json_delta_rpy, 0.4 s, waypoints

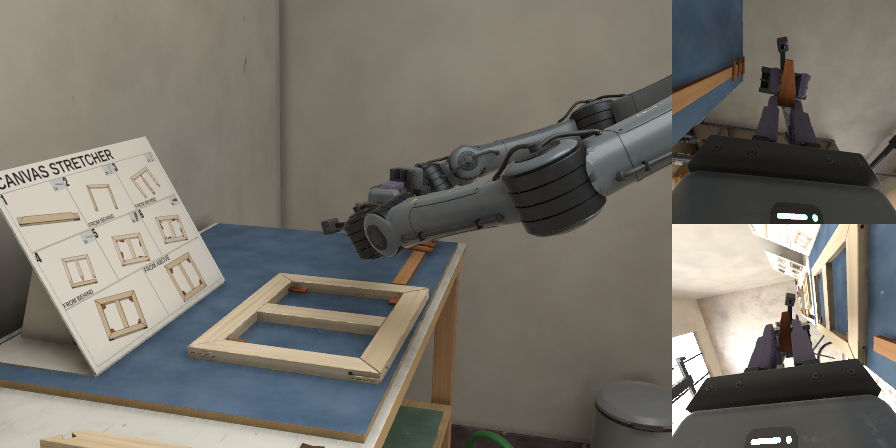R 661 9 162, 18 98 0, 1 0 -100, 24. L 627 25 162, 17 -99 0, -1 0 100, 19. Base. Camera 182 1302 460, 39 -89 -24, -91 -40 1

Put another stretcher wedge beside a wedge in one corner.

{"right": {"position": {"x": -3.9, "y": -18.2, "z": 0.2}, "rotation": {"roll": -0.6, "pitch": 0.3, "yaw": 0.0}, "grip": 0.34}, "left": {"position": {"x": -1.9, "y": 16.6, "z": -0.9}, "rotation": {"roll": 0.8, "pitch": 2.0, "yaw": 0.0}, "grip": 0.15}}
